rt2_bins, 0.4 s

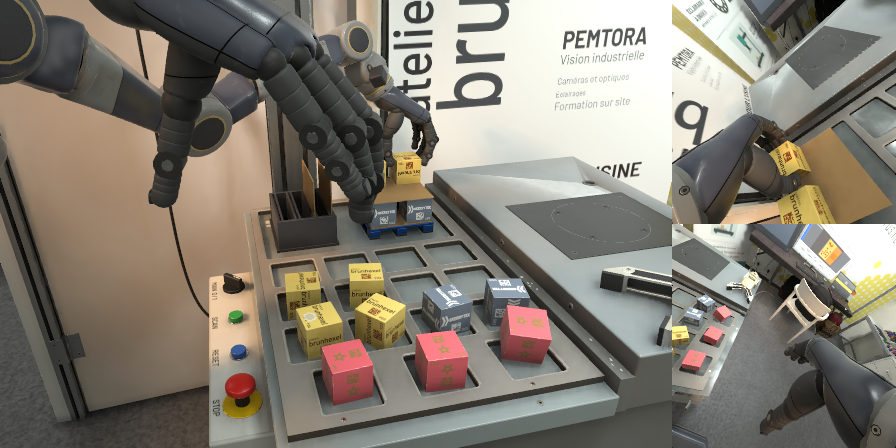R 399 -24 1040, 0 0 -100, 100 0 0, 96, tips 15 -12 123, 21 106 124, 4 106 125, -13 107 122, -28 104 102. L 547 630 828, -2 -2 -100, -97 -23 2, 49, tips 16 -13 125, 21 -77 126, 4 -78 126, -13 -78 122, -28 -74 110. Base. Camera 458 -308 1157, -5 89 -44, 100 4 -2

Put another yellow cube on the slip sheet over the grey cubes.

0 128 128 128 128 128 128 0 128 128 128 128 128 128 128 128 128 128 128 128 128 128 128 125 118 145 128 128 127 102 127 128 128 128 124 128 128 125 128 128 125 128 129 121 127 128 128 128
